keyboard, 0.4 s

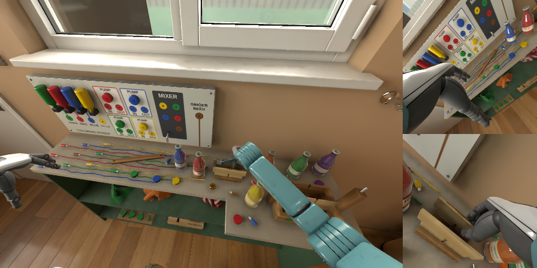R 151 579 409, 0 100 0, 16 0 99, 13, tips 15 33 124, 21 61 125, 4 61 126. L -463 397 217, 0 100 0, -14 0 -99, 96, tips 15 12 123, 21 -106 124, 4 -106 125. Base. Camera 639, 0 69 72, 100 0 0

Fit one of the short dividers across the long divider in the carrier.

R> x11 thumb 0 5 0 index 0 -7 0 middle 0 -8 0
